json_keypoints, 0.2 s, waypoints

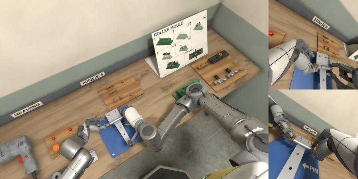R 558 24 63, 43 7 -90, 90 -7 42, 3, tips 16 37 133, 18 64 135, 7 49 67, -11 46 60. L 587 124 63, -16 -89 -42, -87 -7 48, 22, tips 14 -24 134, 17 -76 135, 7 -47 80, -11 -44 71. Camera 252 183 935, 41 -30 -86, -57 -82 2
{"right": {"points": [506.4, 15.5, 171.0, 547.2, 25.0, 58.0, 568.2, 23.3, 67.8], "thumb": [16.4, 37.0, 133.4], "index": [17.7, 64.1, 134.9], "middle": [7.0, 48.8, 67.3], "ring": [-11.0, 46.3, 60.0]}, "left": {"points": [606.1, 231.5, 113.0, 568.2, 122.8, 73.1, 604.8, 125.6, 52.9], "thumb": [14.2, -23.7, 133.7], "index": [16.6, -76.3, 135.3], "middle": [6.6, -47.2, 80.1], "ring": [-11.0, -43.7, 71.2]}}

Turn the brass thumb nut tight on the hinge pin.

{"right": {"points": [506.7, 15.8, 170.4, 548.8, 25.1, 57.9, 566.9, 23.7, 66.4], "thumb": [20.4, 68.9, 119.4], "index": [22.8, 32.7, 119.4], "middle": [6.9, 48.3, 67.8], "ring": [-11.0, 46.3, 59.9]}, "left": {"points": [598.9, 231.7, 103.4, 566.6, 123.5, 60.1, 592.1, 125.5, 46.0], "thumb": [14.2, -25.7, 134.7], "index": [16.7, -76.4, 135.5], "middle": [6.5, -47.4, 80.4], "ring": [-11.0, -43.7, 70.6]}}
